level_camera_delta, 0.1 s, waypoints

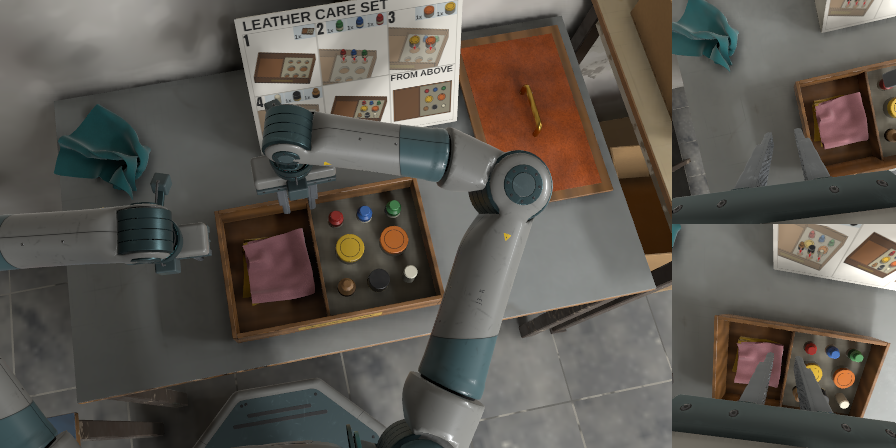R -57 1107 383, 1 100 -5, 98 0 20, 34. L -253 1103 286, -1 99 14, 99 -1 12, 37. Base. Camera 1264, 1 95 30, 100 -1 0

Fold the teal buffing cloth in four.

R475498503504499501504 L395502518499502501503 B500500500
